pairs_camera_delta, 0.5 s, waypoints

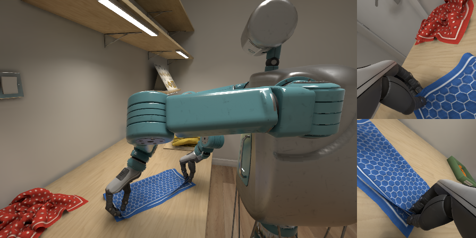R 41 256 758, 1 98 20, -72 -13 68, 0, tips 14 38 125, 21 52 126, 4 53 125. L -192 294 579, 1 99 16, 70 -12 71, 6, tips 15 -37 124, 21 -58 125, 4 -58 125. Base. Camera 1220, 1 -98 -22

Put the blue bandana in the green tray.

R: position x=+6 y=-6 z=-7 grip=+16 thumb thumb_x=+1 thumb_y=-7 thumb_z=-1 index index_x=+0 index_y=+11 index_z=-1 middle middle_x=+0 middle_y=+9 middle_z=+0 | L: position x=-6 y=-6 z=-7 grip=+22 thumb thumb_x=+0 thumb_y=+11 thumb_z=+1 index index_x=+0 index_y=-10 index_z=+1 middle middle_x=+0 middle_y=-10 middle_z=+0 | base forward=+0 left=+0 turn_left=+0.0
